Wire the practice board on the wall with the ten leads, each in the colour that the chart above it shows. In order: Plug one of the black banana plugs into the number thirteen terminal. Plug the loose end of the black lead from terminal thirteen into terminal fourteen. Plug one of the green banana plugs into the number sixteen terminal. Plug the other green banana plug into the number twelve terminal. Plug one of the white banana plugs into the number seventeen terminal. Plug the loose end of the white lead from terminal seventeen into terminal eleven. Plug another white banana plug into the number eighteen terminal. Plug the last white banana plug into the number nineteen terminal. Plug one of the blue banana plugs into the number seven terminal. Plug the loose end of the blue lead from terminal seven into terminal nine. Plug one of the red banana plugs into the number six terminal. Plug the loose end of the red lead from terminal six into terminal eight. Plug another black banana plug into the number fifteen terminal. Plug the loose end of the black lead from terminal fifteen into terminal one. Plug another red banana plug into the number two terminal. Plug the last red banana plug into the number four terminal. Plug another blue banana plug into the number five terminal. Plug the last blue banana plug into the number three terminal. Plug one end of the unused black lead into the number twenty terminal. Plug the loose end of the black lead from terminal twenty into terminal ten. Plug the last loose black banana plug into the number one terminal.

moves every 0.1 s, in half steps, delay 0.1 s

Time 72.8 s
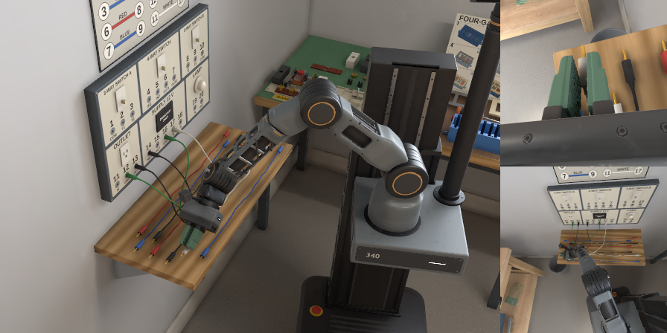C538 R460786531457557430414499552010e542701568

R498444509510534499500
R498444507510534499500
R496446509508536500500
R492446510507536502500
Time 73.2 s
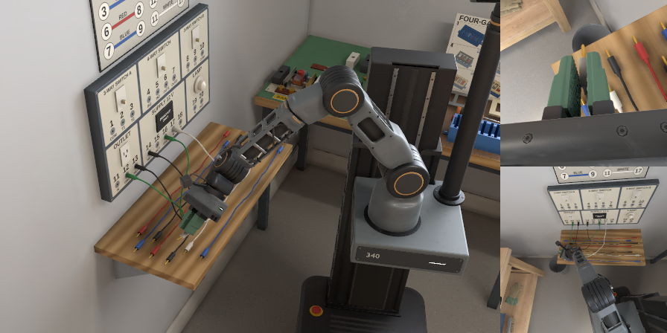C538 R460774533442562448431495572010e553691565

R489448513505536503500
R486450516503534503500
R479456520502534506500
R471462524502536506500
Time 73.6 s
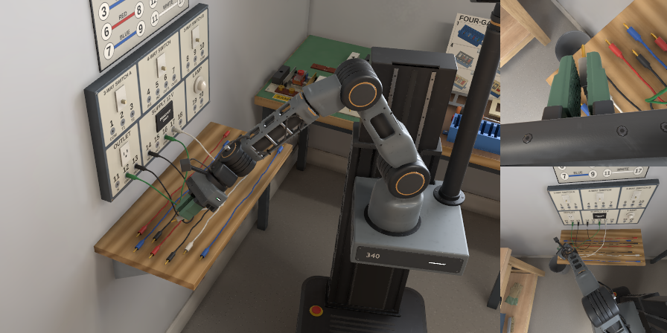C538 R457762536428562467453492588010e561685563

R464474528499536504500
R460484529499536502500
R458494530499536502500
R458500528499536502500
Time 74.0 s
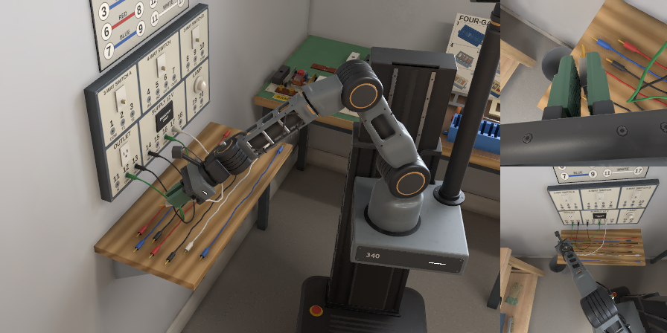C538 R449758542421560488479492597010e561685562

R456502530499536502500
R456502530499536502500
R460504529497536503500
R462504527497536505500
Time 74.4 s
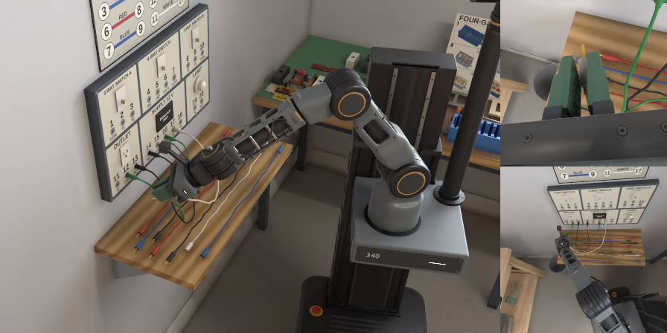C538 R440758549419558509506494600010e555689560

R461504525498534507500
R459506525496534507500
R460508527496532507500
R459508525496528507500
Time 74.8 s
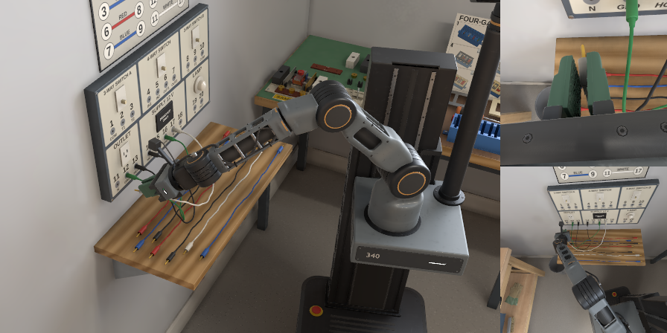C538 R431760555422555528532498595010e547696557

R459508524497516505500
R460510521
R475506515
hold
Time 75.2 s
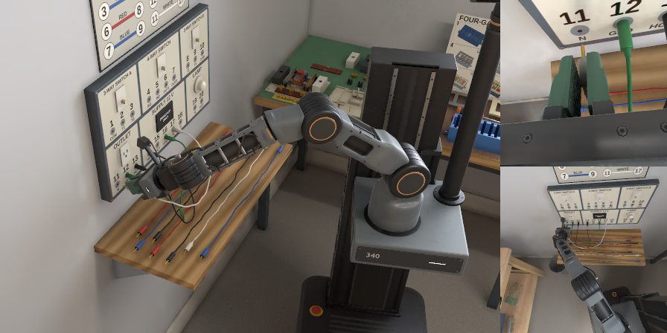C538 R423762560423554535542500591010e540705557

R500498500
hold
hold
R494498502
R488498501501500502500
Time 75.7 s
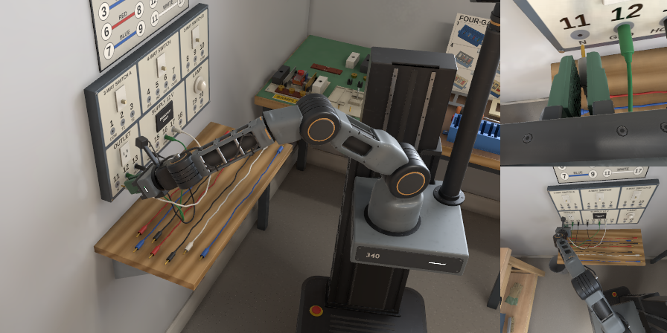C538 R423762560423554535541500591010e539706557

R488500503
R491500505
R487498506
R487500506
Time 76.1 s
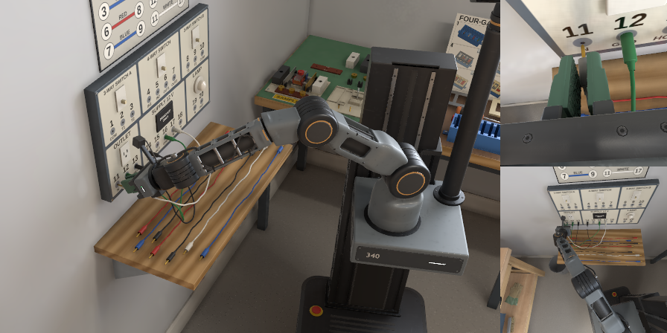C538 R420761561423553535542500591010e538708557

R491500505
R496500501
hold
hold
